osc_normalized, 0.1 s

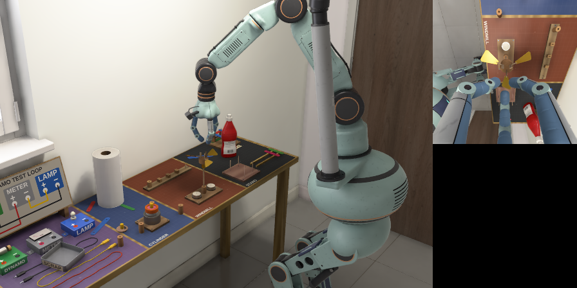R 354 259 230, 0 0 -100, 86 -52 0, 19, tips 0 -18 147, 15 8 146, -15 9 146. Camera -777 1593 1021, 57 -70 -42, -77 -63 0

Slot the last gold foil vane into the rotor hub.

[-0.029, -0.097, 0.076, 0.000, 0.000, 0.000, 0.38, 0.000, 0.000, 0.000, 0.000, 0.000, 0.000, 0.000, 0.000, 0.000]
